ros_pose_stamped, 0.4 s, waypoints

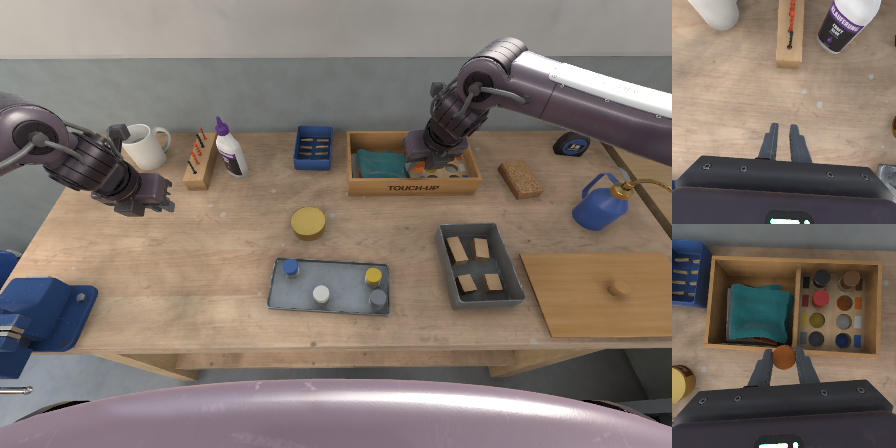R 619 -185 116, 37 6 -93, 15 -99 0, 31. L 509 361 105, 33 -1 -94, -1 -100 0, 16. Base. Head 0 56. Camera 127 1 609, 56 0 -83, 0 -100 0
right_pose: {position: {x: 0.6190, y: -0.1853, z: 0.1156}, orientation: {x: -0.979, y: -0.075, z: -0.190, w: 0.016}}
right_gripper: {position: 0.0308}
left_pose: {position: {x: 0.5089, y: 0.3613, z: 0.1045}, orientation: {x: 0.985, y: -0.003, z: 0.170, w: 0.002}}
left_gripper: {position: 0.0157}
base: {forward: 0.0000, left: 0.0000, turn_left: 0.000}
head: {pan: -0.001, tilt: 0.978}

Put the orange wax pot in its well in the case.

right_pose: {position: {x: 0.7068, y: -0.2785, z: 0.1028}, orientation: {x: -0.982, y: -0.012, z: -0.189, w: 0.005}}
right_gripper: {position: 0.0268}
left_pose: {position: {x: 0.5090, y: 0.3610, z: 0.1051}, orientation: {x: 0.985, y: -0.003, z: 0.170, w: 0.002}}
